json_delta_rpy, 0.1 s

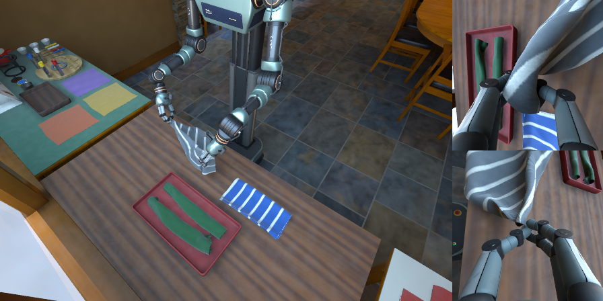R 471 -95 868, 34 58 -74, 91 0 41, 0, tips 0 -3 143, 12 6 146, -12 3 146. L 581 260 906, 38 -31 -87, -91 0 -40, 0, tips 0 5 143, 12 -7 145, -12 -8 145. Base. Camera 983 690 1724, -49 -38 -78, -61 79 0

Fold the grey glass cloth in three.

{"right": {"position": {"x": 3.3, "y": 0.5, "z": -4.6}, "rotation": {"roll": -0.2, "pitch": -0.7, "yaw": 0.0}}, "left": {"position": {"x": 6.6, "y": -0.9, "z": -5.1}, "rotation": {"roll": 0.0, "pitch": -0.5, "yaw": 0.0}}}
